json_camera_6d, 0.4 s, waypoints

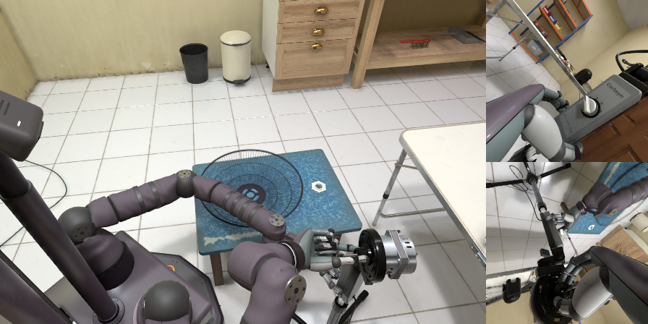R 241 197 672, 100 -2 1, 0 2 100, 23, tips 16 20 140, 24 57 140, 7 59 140, -10 36 57, -23 35 52. L 295 340 890, 46 60 -65, -89 33 -33, 52, tips 15 -8 140, 24 -76 141, 6 -75 141, -9 -32 70, -22 -32 63. Camera 1406, -2 -73 -69
{"right": {"position": [0.241, 0.197, 0.672], "rotation": [0.021, 1.000, -0.023, -0.005, 0.023, 1.000], "gripper": 0.023, "thumb": [0.016, 0.020, 0.140], "index": [0.024, 0.057, 0.140], "middle": [0.007, 0.059, 0.140], "ring": [-0.010, 0.036, 0.057], "little": [-0.023, 0.035, 0.052]}, "left": {"position": [0.295, 0.340, 0.890], "rotation": [-0.017, -0.727, -0.687, -0.887, 0.328, -0.325], "gripper": 0.052, "thumb": [0.015, -0.008, 0.140], "index": [0.024, -0.076, 0.141], "middle": [0.006, -0.075, 0.141], "ring": [-0.009, -0.032, 0.070], "little": [-0.022, -0.032, 0.063]}}

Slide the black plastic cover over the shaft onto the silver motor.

{"right": {"position": [0.241, 0.197, 0.672], "rotation": [0.022, 1.000, -0.023, -0.004, 0.023, 1.000], "gripper": 0.008, "thumb": [0.015, 0.034, 0.137], "index": [0.023, 0.053, 0.139], "middle": [0.006, 0.049, 0.136], "ring": [-0.010, 0.036, 0.057], "little": [-0.023, 0.035, 0.052]}, "left": {"position": [0.294, 0.340, 0.889], "rotation": [-0.017, -0.727, -0.687, -0.888, 0.327, -0.324], "gripper": 0.032, "thumb": [0.018, -0.042, 0.133], "index": [0.022, -0.059, 0.136], "middle": [0.006, -0.059, 0.135], "ring": [-0.009, -0.032, 0.066], "little": [-0.022, -0.032, 0.060]}}
